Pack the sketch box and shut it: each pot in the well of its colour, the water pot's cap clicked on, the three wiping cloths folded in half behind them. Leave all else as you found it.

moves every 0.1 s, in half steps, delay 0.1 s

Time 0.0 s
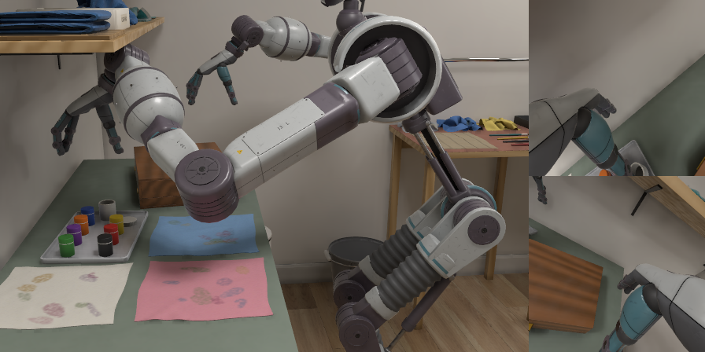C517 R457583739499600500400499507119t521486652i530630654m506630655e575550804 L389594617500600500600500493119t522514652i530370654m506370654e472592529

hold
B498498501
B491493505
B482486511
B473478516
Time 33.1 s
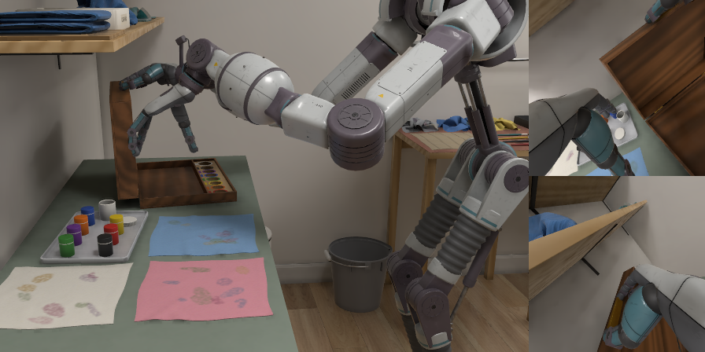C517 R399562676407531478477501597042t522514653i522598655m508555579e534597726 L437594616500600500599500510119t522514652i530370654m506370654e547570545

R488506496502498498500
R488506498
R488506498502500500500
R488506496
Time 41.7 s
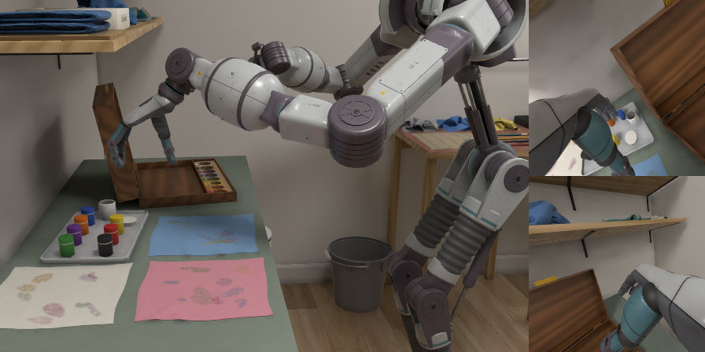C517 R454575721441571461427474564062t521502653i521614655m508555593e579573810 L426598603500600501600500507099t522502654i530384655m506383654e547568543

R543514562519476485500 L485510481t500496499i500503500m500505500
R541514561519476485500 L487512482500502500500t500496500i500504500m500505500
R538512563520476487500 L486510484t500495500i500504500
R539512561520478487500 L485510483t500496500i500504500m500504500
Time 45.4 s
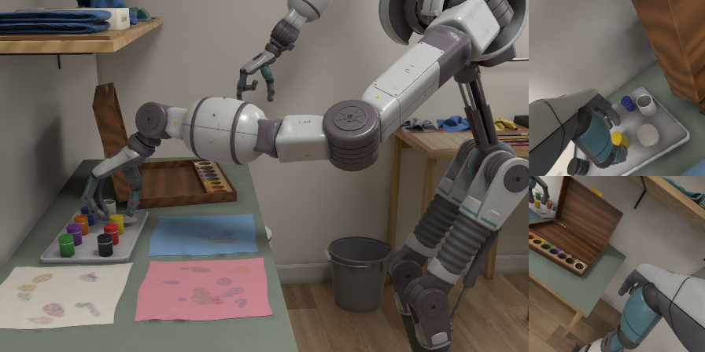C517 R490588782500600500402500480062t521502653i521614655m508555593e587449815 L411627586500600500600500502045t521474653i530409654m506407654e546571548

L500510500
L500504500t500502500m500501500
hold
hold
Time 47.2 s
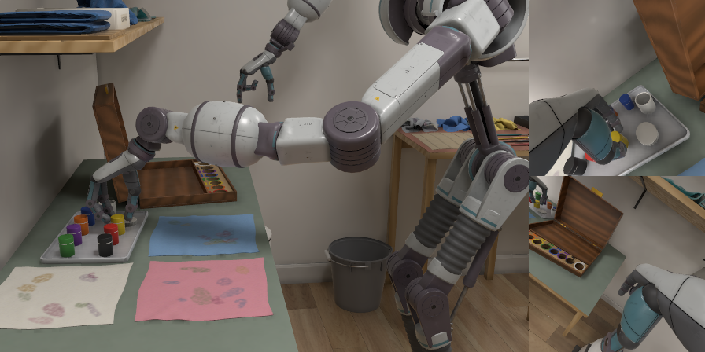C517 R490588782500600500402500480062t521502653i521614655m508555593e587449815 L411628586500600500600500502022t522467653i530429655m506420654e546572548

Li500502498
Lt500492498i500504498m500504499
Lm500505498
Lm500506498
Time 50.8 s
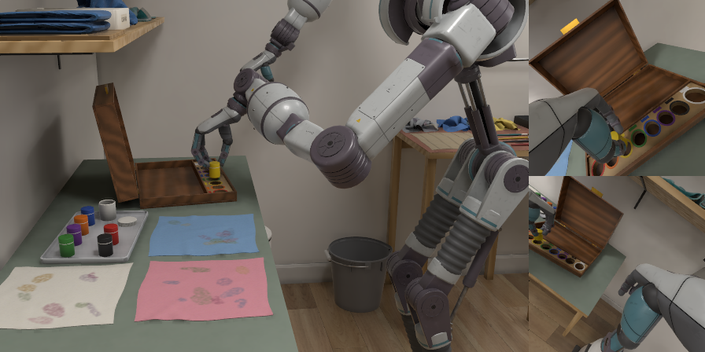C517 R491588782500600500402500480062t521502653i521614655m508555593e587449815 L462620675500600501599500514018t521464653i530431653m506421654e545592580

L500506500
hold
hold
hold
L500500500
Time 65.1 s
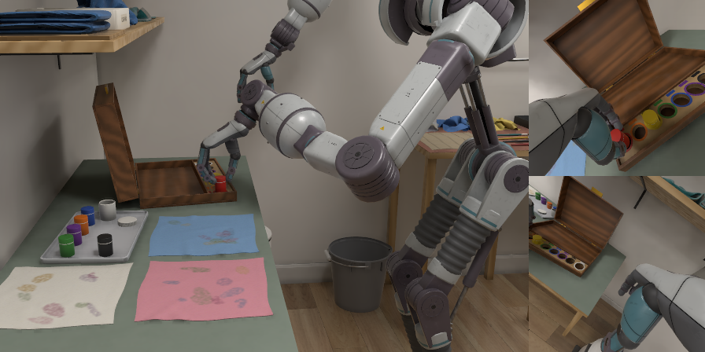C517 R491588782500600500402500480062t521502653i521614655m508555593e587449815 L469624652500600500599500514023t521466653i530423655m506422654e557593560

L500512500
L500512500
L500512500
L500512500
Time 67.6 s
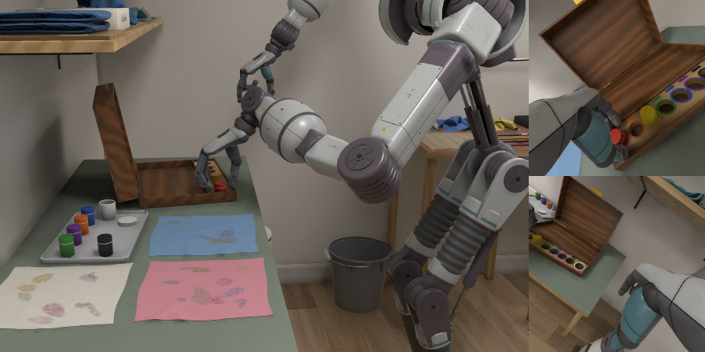C517 R491588782500600500402500480062t521502653i521614655m508555593e587449815 L468628652500600500599500514045t522474653i530409655m505410654e558593560

hold
Lt499502500
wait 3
L500494500
L500486500
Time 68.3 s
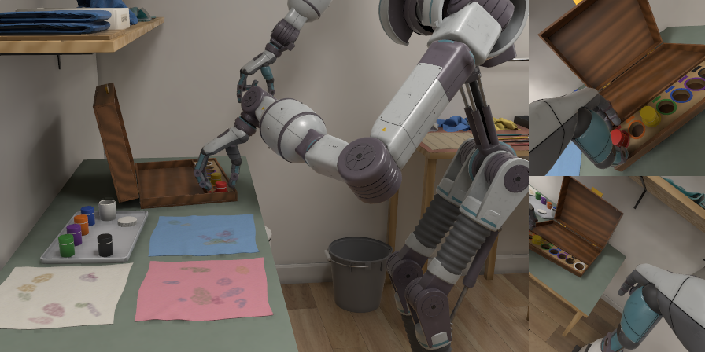C517 R491588782500600500402500480062t521502653i521614655m508555593e587449815 L469628652500600500599500514047t521476653i530409655m505409654e558593560

L500472500t500499500
L500462498
L495448495
L486442486t500501500m500499500
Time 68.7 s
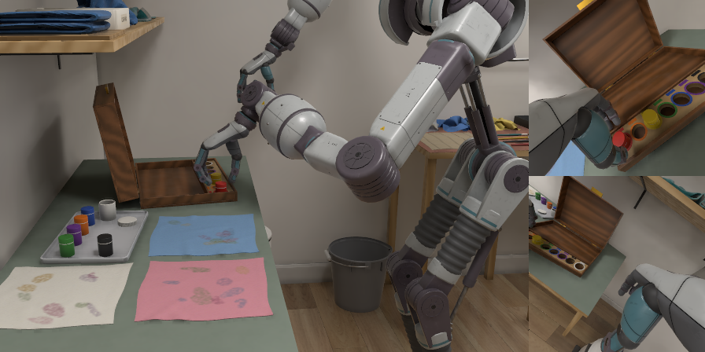C517 R491588782500600500402500480062t521502653i521614655m508555593e587449815 L469622652500600500599500514047t521476653i530409655m505409654e556592559

L464450458500502500500t500501500e482466475
L443468430500504500500i500499500e491460458
L426482409500504500500e498460451
L425494404500504498500t500501500i500499500m500499500e502466454
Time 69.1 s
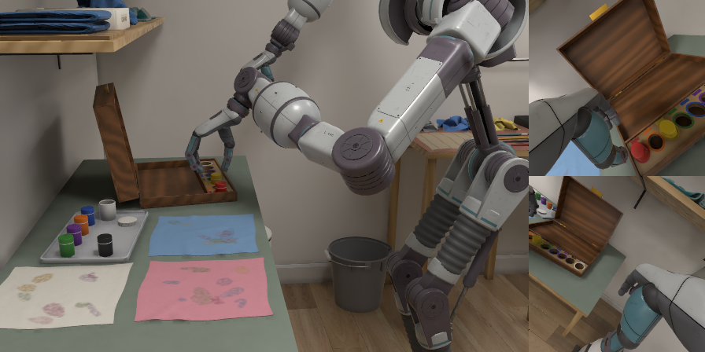C517 R491588782500600500402500480062t521502653i521614655m508555593e587449815 L460613642500600499599500512048t521476653i530408655m505408654e554585553

L425498400500504500500e504468454
L429498401502506500500
L434496398
L438498397502504502500
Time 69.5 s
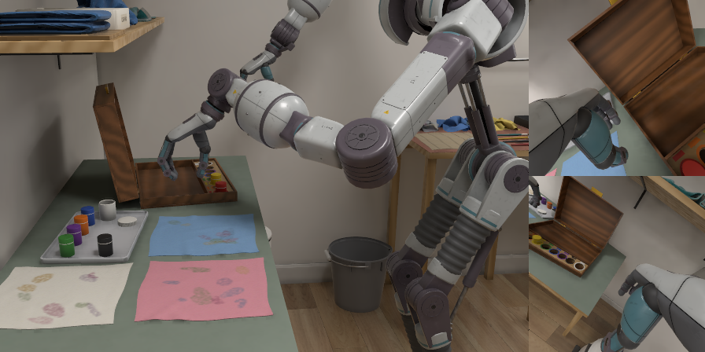C517 R490588782500600500402500480062t521502653i521614655m508555593e587449815 L445613622501600500600499508049t521477653i530407655m505407654e554578544

L441502393500504502500
L443502391e506470464
L445500390500502502500
L449500390500502502500
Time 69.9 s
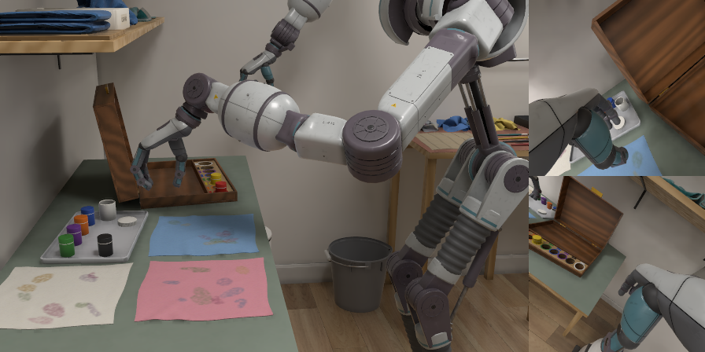C517 R491588782500600500402500480062t521502653i521614655m508555593e587449815 L433613600500600500600500506049t521477653i530407655m505407654e555572538

L451502391
L451502391500502500500
L450500388500504502500
L450502388500504502500e490470488
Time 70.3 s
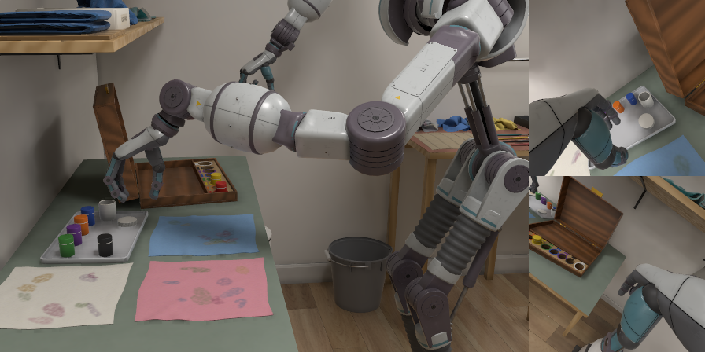C517 R491588782500600500402500481062t521502653i521614655m508555593e587449815 L423613578501600500600499504049t521477653i530407655m505407654e555568534

L451508391
L456514399500502502500
L470530434
L485540467
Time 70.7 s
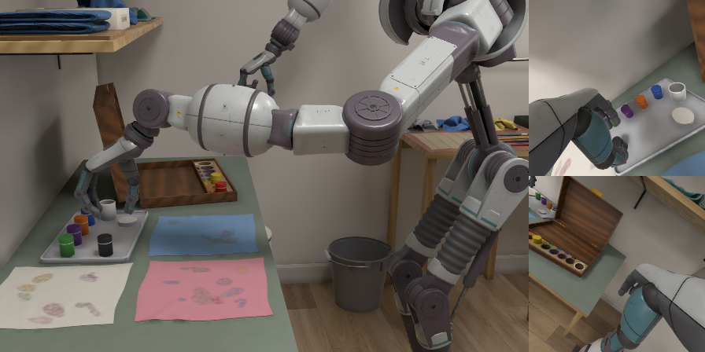C517 R491588782500600500402500480062t521502653i521614655m508555593e587449815 L414615556500600500600500502049t521477653i530407655m505407654e552564535

L495548493
L500546498
L502540502
L500532500500500500500
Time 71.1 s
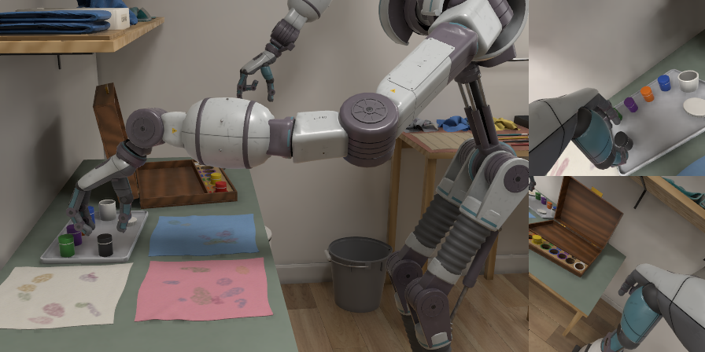C517 R491588782500600500402500480062t521502653i521614655m508555593e587449815 L412624554500600500600500502049t521477653i530407655m505407654e552567537

L500522502
L500512502
L500506500
hold
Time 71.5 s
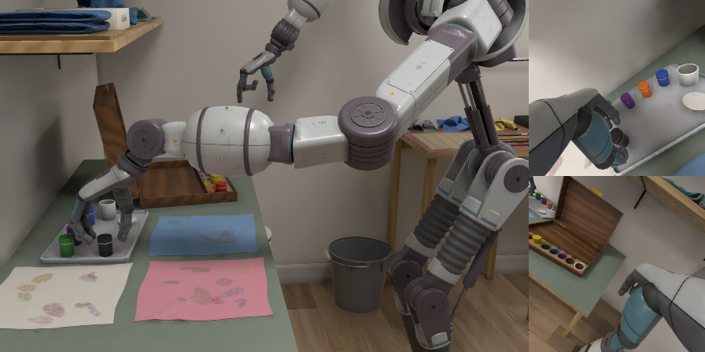C517 R490588782500600500402500480062t521502653i521614655m508555593e587449815 L412628554500600500600500502049t521477653i530407655m505407654e551568538

hold
hold
Lt500496500i500504500m501503500
Lt500494500i500505500m501505500
Li500505500m500505500
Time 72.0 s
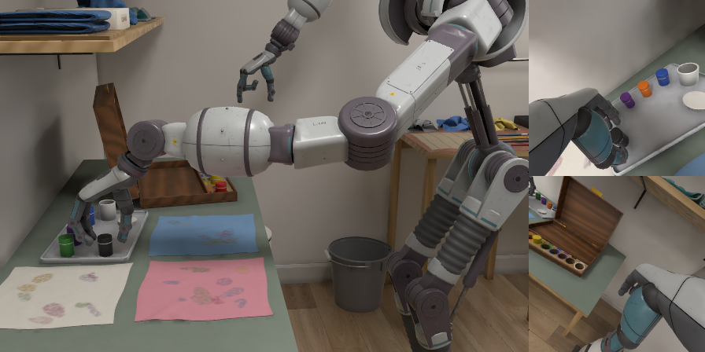C517 R491588782500600500402500480062t521502653i521614655m508555593e587449815 L412629554500600500600500502043t521474653i530411655m506410654e552568538

Lt500495500i500505500m500505500
Lt500496500i500505500m500505500
Lt500496500i500505500m500505500
Lt500496500i500505500m500505500
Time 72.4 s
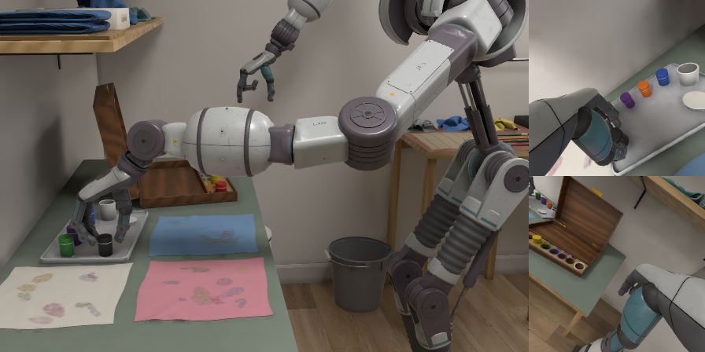C517 R491588782500600500402500480062t521502653i521614655m508555593e587449815 L412629554500600500600500502032t521469653i530417655m506416654e552568538

Lt500496500i500505500m500505500
Lt500496500i500505500m500505500
Lt500495500i500505500m500505500
Lt500497499i500502499m500500499
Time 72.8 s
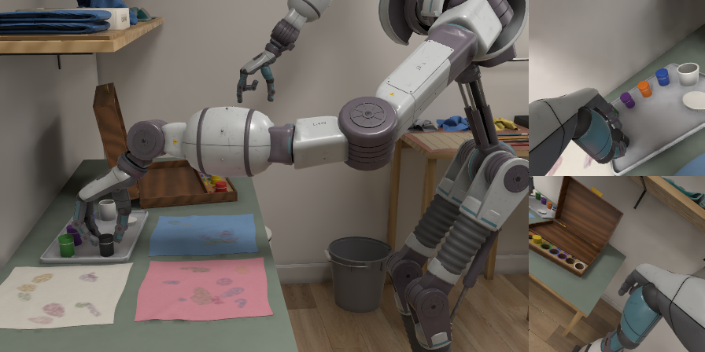C517 R491588782500600500402500480062t521502653i521614655m508555593e587449815 L412628554500600500600500502025t521466654i530421655m506421655e551568538

Lt501493498i500504499m500501499
Lt501488497i500506498m500502499
Lt501488497i499507498m500503499
Lt500490498m500504499
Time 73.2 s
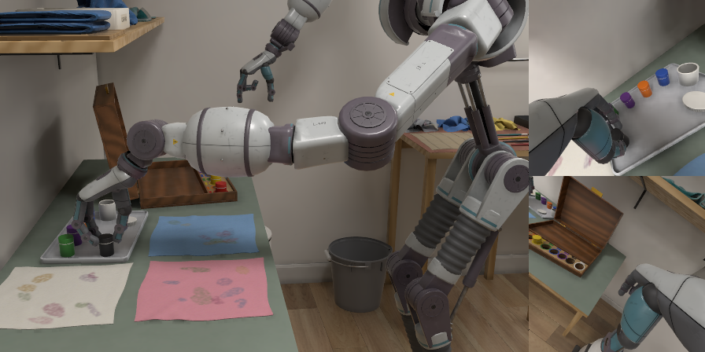C517 R491588782500600500402500480062t521502653i521614655m508555593e587449815 L412629554500600500600500502023t522464653i530421655m506420654e552568538

Lt500492498i499506498
hold
Lt501492498m500503499
hold
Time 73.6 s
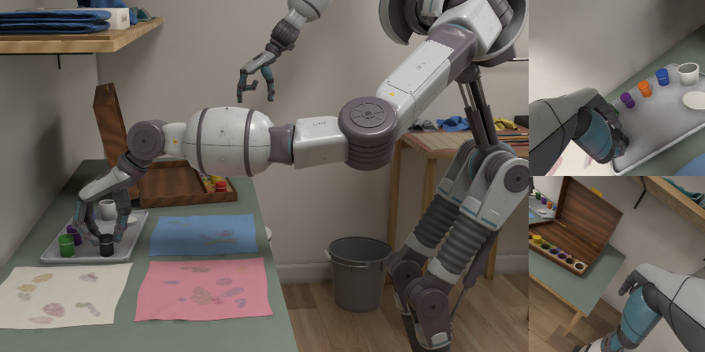C517 R491588782500600500402500480062t521502653i521614655m508555593e587449815 L412629554500600500600500502023t521465653i529422654m505421654e552568538

hold
L500494500
L500486500
L500472500
L500460500
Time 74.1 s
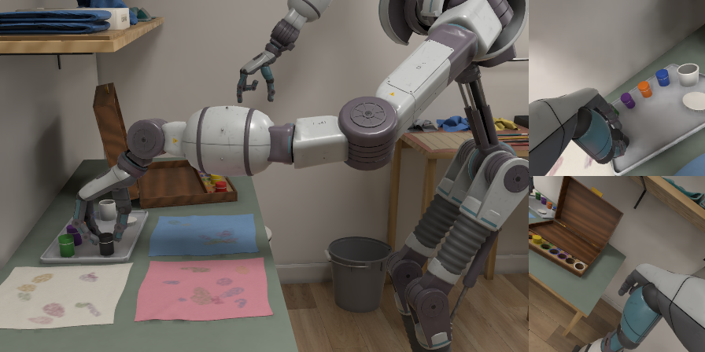C517 R490588782500600500402500480062t521502653i521614655m508555593e587449815 L412627554500600500600500502023t521465653i529422654m505421654e552567537

L500446502e499476484
L503436507
L512438526
L524450551
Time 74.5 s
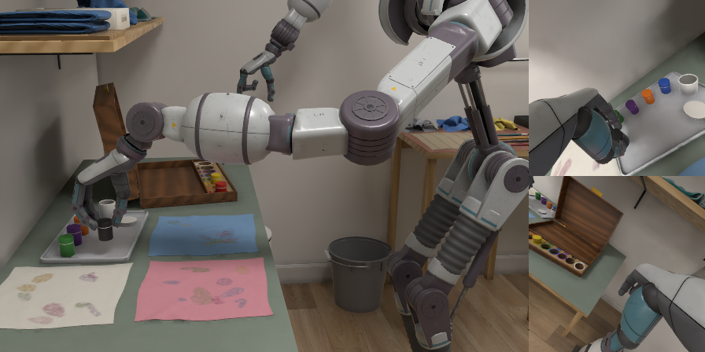C517 R490588782500600500402500480062t521502653i521614655m508555593e587449815 L413616555500600500600500502023t521465653i529422654m505421654e552563534

L535470581500498500500
L544484601500496500500t501490498i500506499
L550498612t501488497i500507498m501504498
L550496614500498498500i500508498m501504499e507520509
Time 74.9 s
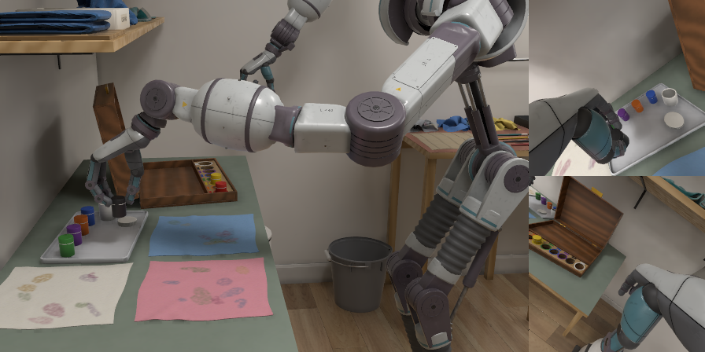C517 R491588782500600500402500480062t521502653i521614655m508555593e587449815 L420610572499600500600501504023t521465653i530422655m505421654e555567533

L550498614500498498500e502518514
L548496613500496498500e497520520
L546498613e491524527
L544500615500498498500e486526534
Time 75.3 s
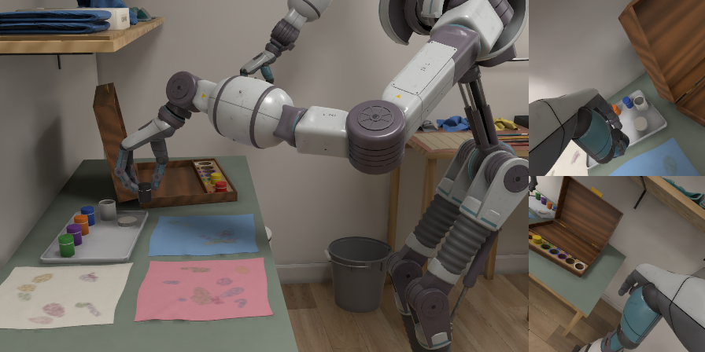C517 R491588782500600500402500480062t521502653i521614655m508555593e587449815 L431609595499600500600501506023t521464653i530422655m506420655e555571537

L540498614500498500500e483524540
L538498616500498500500e478524547
L535498617500498498500e473522554
L533502619500498498500e470524562
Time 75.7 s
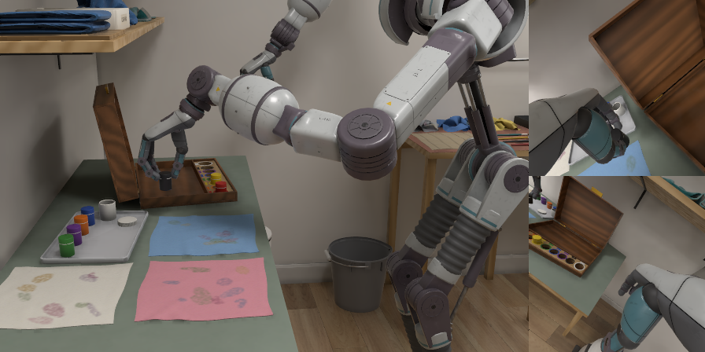C517 R491588782500600500402500480062t521502653i521614655m508555593e587449815 L439609618499600500600501508023t521464653i530422655m506420655e551576546

L527500620500498500500e467522567
L525504622500498500500e466520573
L519500621500498500500e465516579
L517502620e464514585
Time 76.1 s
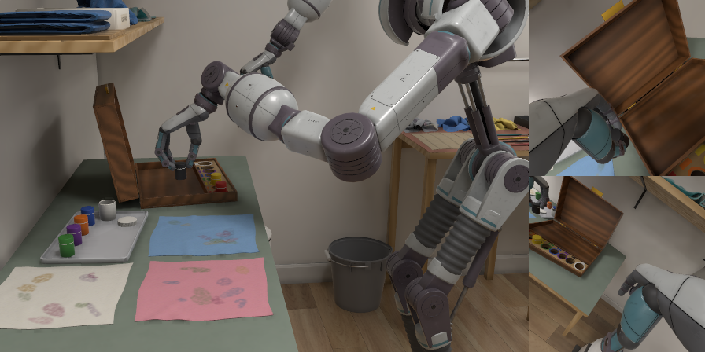C517 R491588782500600500402500481062t521502653i521614655m508555593e587448815 L444609643500600500600500509023t521464653i530422655m506420655e544580561

L517502620500498500500e465512588
L516504622500498500500e467512592
L514500622500498500500e468508594
L516502622500498500500e472506597
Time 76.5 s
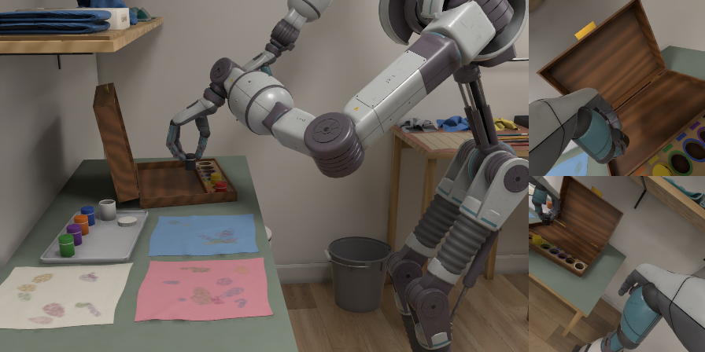C517 R491588782500600500402500481062t521502653i521614655m508555593e587448815 L448610667500600500599500511023t521464653i530422655m506420655e537583579

L514502622500498500500e476502597
L516504622500498500500e479500600
L517502620e483498601
L515504618500498502500e487494601
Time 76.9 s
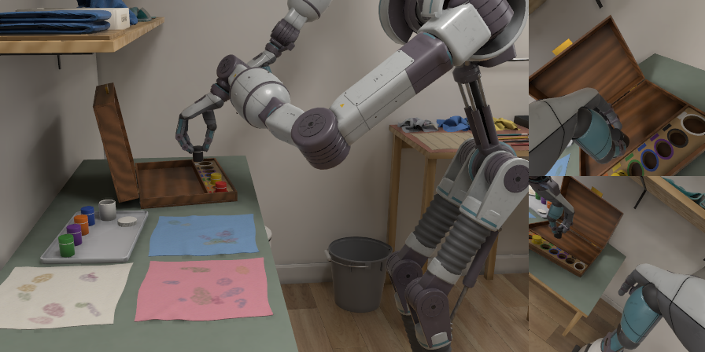C517 R491588782500600500402500481062t521502653i521614655m508555593e587448815 L451610692500600500599500512023t521464653i530422655m506420655e532583600

L512510609e489490591
L513520595500498500500e479472567
L509532558e475466528
L502538525e480470499
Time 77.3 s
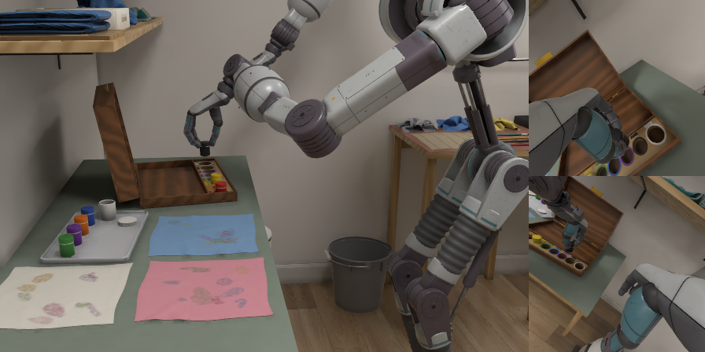C517 R491588782500600500402500481062t521502653i521614655m508555593e587448815 L454613714500600499599500514023t521464653i530422655m506420655e528578614

L500540500e488484486
L499532496e492490487
L498520498e492490489
L500512502e493488491
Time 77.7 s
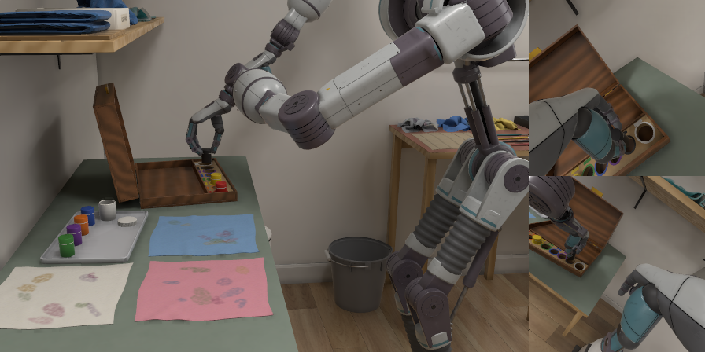C517 R490588782500600500402500480062t521502653i521614655m508555593e587449815 L453621714500600499599500514023t521464653i530422655m506420655e526575612

Le495490495
L500500500
hold
hold
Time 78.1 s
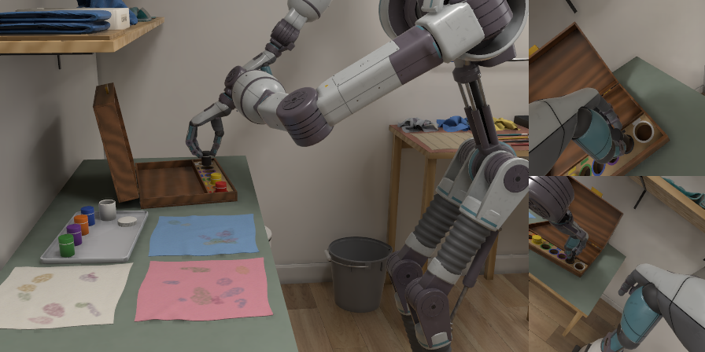C517 R491588782500600500402500481062t521502653i521614655m508555593e587449815 L454622715500600500599500514023t521464653i530422655m506420655e526574612

hold
L500502500
L502506500m500505498
L502510498
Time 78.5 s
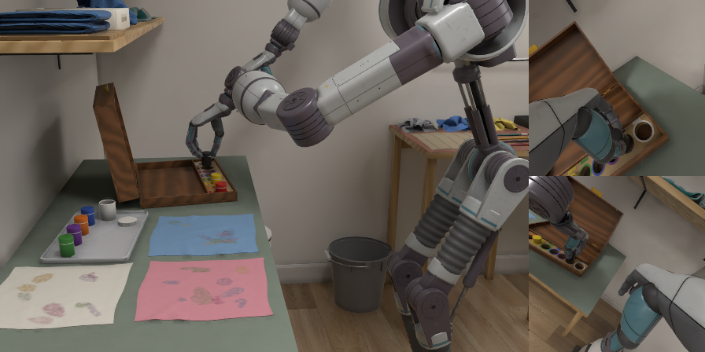C517 R491588782500600500402500480062t521502653i521614655m508555593e587449815 L454622715500600500599500514023t521464653i530422655m506420655e526574612

L502510498502500502500
L500510500
L500512500
L500512500
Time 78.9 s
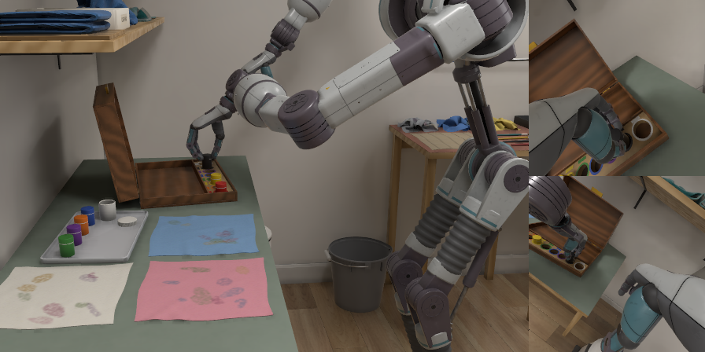C517 R491588782500600500402500480062t521502653i521614655m508555593e587449815 L454624715499600500599501514023t521464653i530422655m506421654e527575611

L500514500
L500512500
L500512500
L500512500
